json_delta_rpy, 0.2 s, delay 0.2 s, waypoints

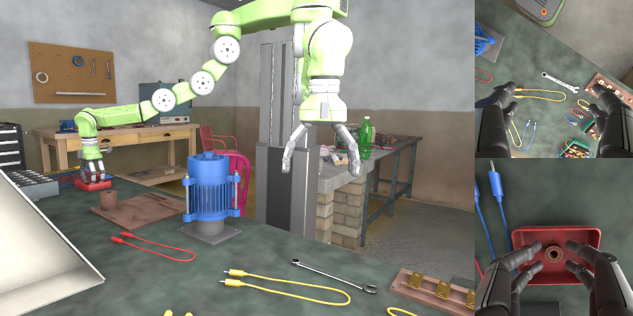R 531 -523 25, 0 0 -100, -2 100 0, 36, tips 18 -26 147, 18 26 147, -18 26 146, -18 -26 147. L 482 447 221, 0 0 -100, -50 87 0, 121, tips 19 69 147, 18 -68 147, -18 -68 147, -18 68 147. Base. Camera 1075 729 356, -75 -64 -18, -65 76 1

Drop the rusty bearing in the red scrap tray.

{"right": {"position": {"x": 0.0, "y": 0.0, "z": 30.0}, "rotation": {"roll": 0.0, "pitch": -0.2, "yaw": -0.3}, "grip": 0.40, "thumb": {"thumb_x": 0.0, "thumb_y": -7.1, "thumb_z": -0.1}, "index": {"index_x": 0.0, "index_y": 6.9, "index_z": 0.0}, "middle": {"middle_x": 0.0, "middle_y": 6.4, "middle_z": -0.1}, "ring": {"ring_x": 0.0, "ring_y": -6.9, "ring_z": -0.1}}, "left": {"position": {"x": 0.1, "y": -0.5, "z": 0.2}, "rotation": {"roll": 0.2, "pitch": 0.4, "yaw": 0.1}, "thumb": {"thumb_x": -0.2, "thumb_y": 0.7, "thumb_z": 0.5}, "index": {"index_x": 0.0, "index_y": 0.1, "index_z": 0.1}, "middle": {"middle_x": 0.0, "middle_y": 0.1, "middle_z": 0.1}, "ring": {"ring_x": 0.0, "ring_y": 0.1, "ring_z": -0.1}}, "base": {"forward": 0.0, "left": 0.5, "turn_left": 0.0}}
